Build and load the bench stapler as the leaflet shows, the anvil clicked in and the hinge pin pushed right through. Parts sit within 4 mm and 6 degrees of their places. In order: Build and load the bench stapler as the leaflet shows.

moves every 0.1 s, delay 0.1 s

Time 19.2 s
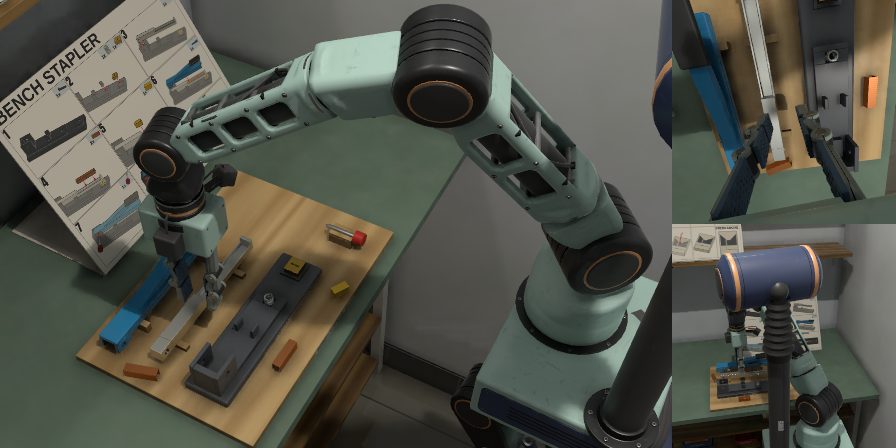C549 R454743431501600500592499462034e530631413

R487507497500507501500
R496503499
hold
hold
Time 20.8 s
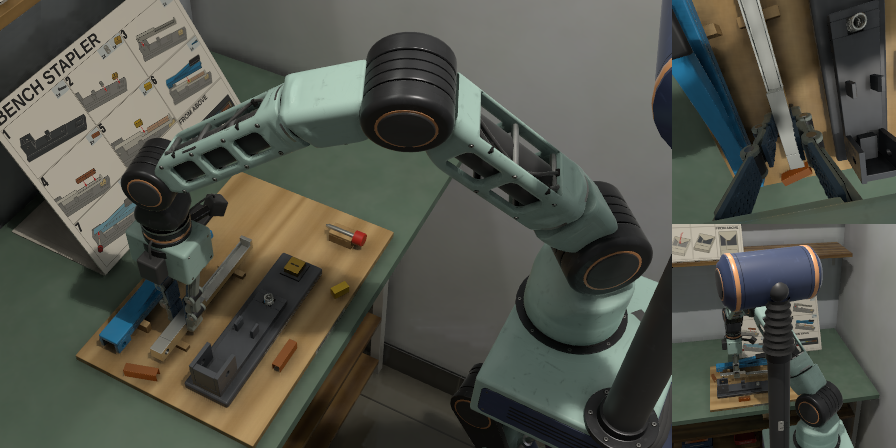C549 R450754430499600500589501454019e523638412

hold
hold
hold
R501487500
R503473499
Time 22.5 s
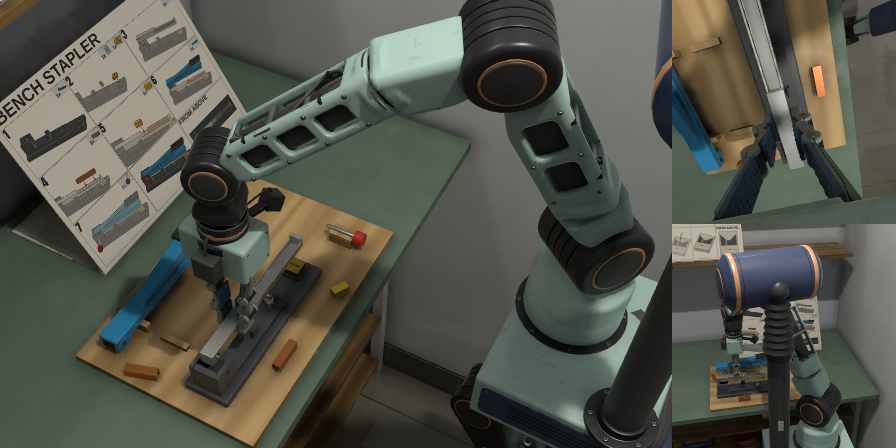C549 R470740419499600500589501454019e544623410

R499505500
R499507500
R500508500
R500508500
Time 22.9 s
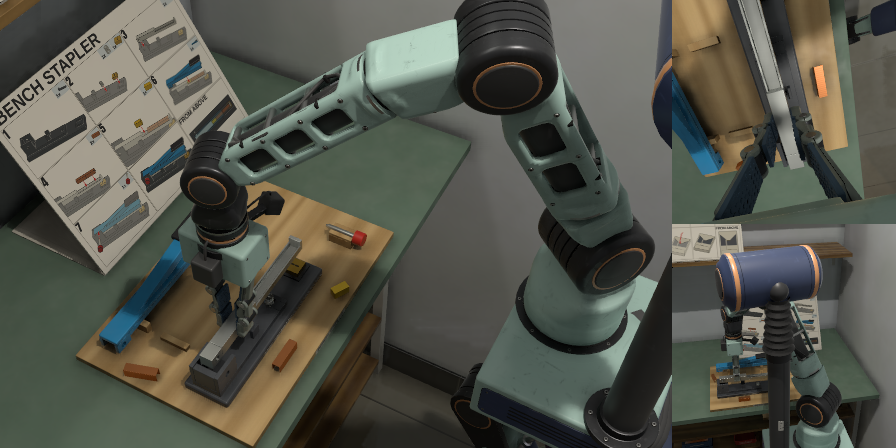C549 R470742419499600500589501454019e543623409

R500508500
R500507500
R500507500
R500507500
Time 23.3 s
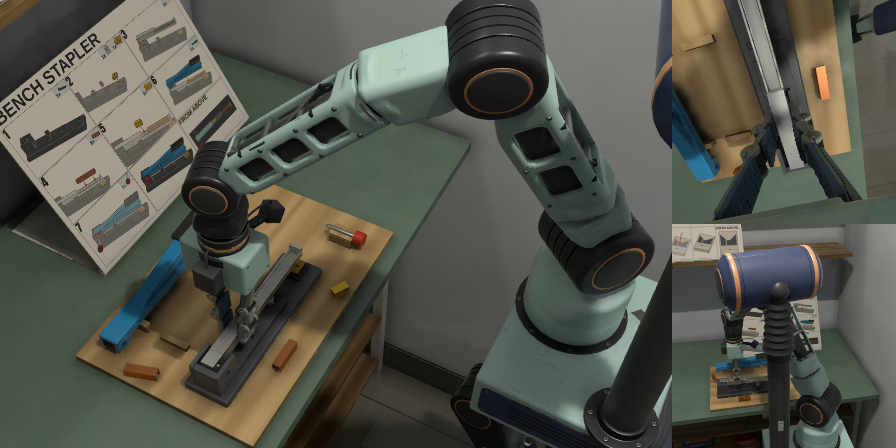C549 R470745419499600500589501454019e541624409

R500507500
R500504500
hold
hold
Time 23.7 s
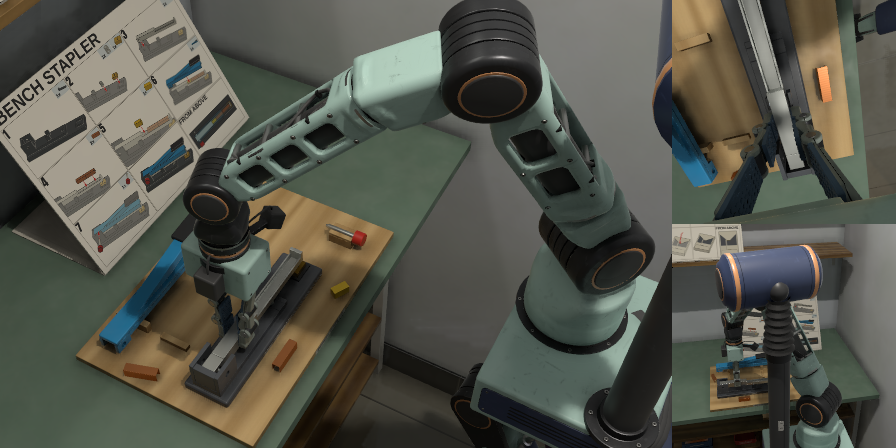C549 R470748419499600500589501454019e540625409

R500502500500500499510
hold
R500502500500500500500
hold
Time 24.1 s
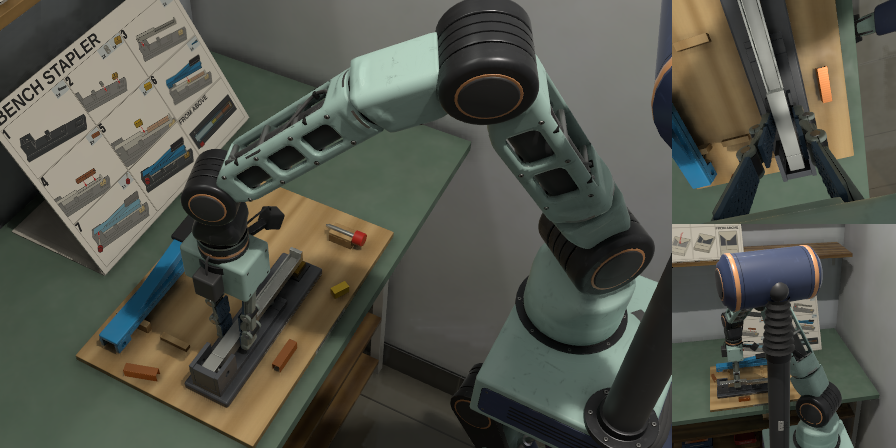C549 R470748419500600500589500454029e539625409

hold
hold
R500491500
R502482499500500500491
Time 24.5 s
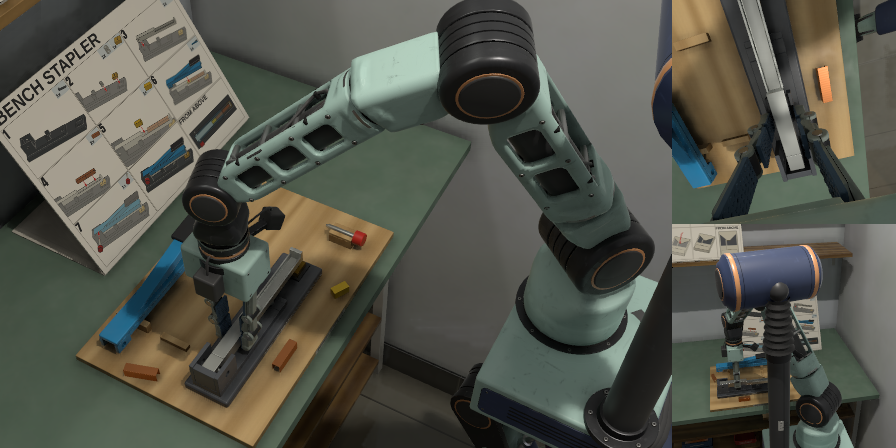C549 R470748419499600500589500454029e540625409

R514481498
R527487496
R535499495
R534511495
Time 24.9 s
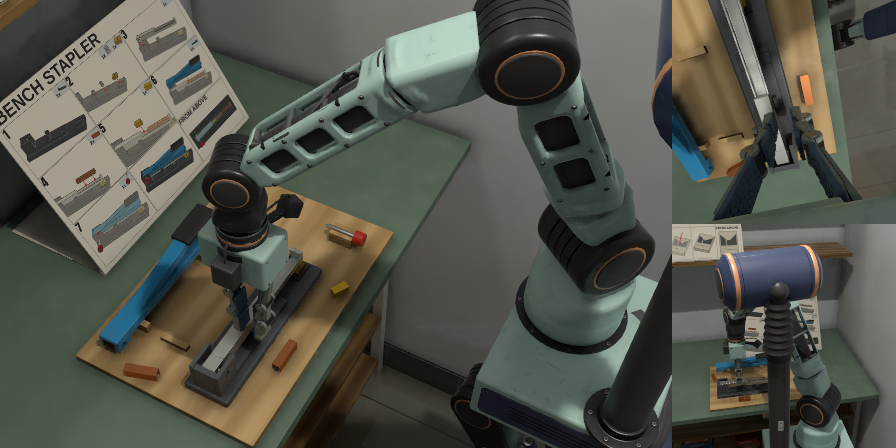C549 R478741418499600500589501454020e548621410

R523519496500501499500
R510521499
R503515500
hold
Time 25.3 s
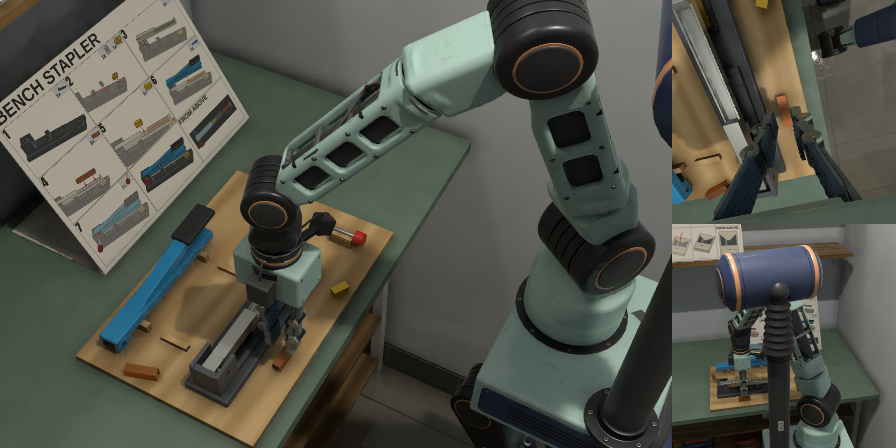C549 R486749417499600500588500453020e551619411

hold
hold
R500507500
R501514499
